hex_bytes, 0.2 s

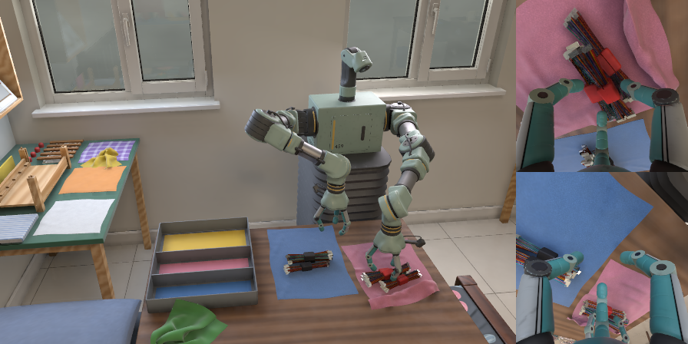R 248 890 1266, 0 100 0, 99 0 15, 61, tips 0 -39 146, 34 19 146, -33 19 146. L 397 932 1090, 4 100 1, 26 0 -97, 61, tips 0 39 147, 33 -19 146, -33 -19 146. Base. Camera 973, -1 47 88, 100 2 0

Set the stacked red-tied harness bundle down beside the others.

8008008008008008009188008008008008008008008008008048077FD800800800909800800800800800800800800800800800800
